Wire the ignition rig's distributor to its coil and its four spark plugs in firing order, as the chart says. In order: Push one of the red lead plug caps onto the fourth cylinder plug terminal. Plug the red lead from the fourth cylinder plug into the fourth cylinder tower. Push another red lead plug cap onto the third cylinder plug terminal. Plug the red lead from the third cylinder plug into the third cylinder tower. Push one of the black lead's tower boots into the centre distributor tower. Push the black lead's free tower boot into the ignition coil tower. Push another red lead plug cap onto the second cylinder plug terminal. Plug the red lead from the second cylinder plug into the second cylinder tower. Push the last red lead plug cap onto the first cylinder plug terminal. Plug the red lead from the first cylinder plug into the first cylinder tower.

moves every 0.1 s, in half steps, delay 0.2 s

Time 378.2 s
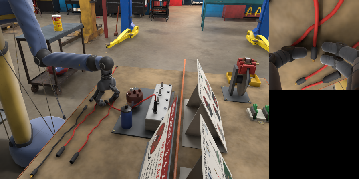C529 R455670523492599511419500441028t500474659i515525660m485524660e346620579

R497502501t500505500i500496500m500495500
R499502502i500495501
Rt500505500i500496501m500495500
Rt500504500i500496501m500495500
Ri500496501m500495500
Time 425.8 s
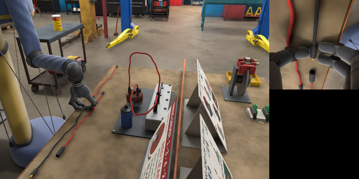C529 R426670507504597523402499519014t500480659i515517659m485517660e332623581

Rt500504500i500497501m500495500
Rt500499500i500497502m500501500
Rt500500499i500501501m500499499
Rt500506496i500497499m500494497
Rt500513492i500493496m500489494
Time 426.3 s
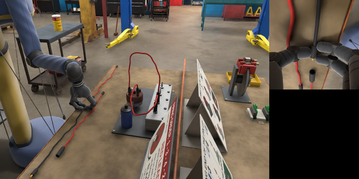C529 R426670507504597523402499519009t500482659i515514659m485514660e332623581

Rt500516491i500489495m500487493
Ri500489494m500486492
R497496501t500516490
R497492501i500489494m500485492
R497484501t500515491i500489495m500486493
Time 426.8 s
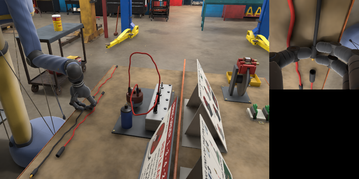C529 R426670507504597523402500519007t500484658i515513659m485513660e332623581

R501468503495498497500t500512493i500492496m500489494
R505454507489498492500i500492496
R512438511479498484500m500488494
R521426516470496479500
R530422521463492476500t500513493i500491496
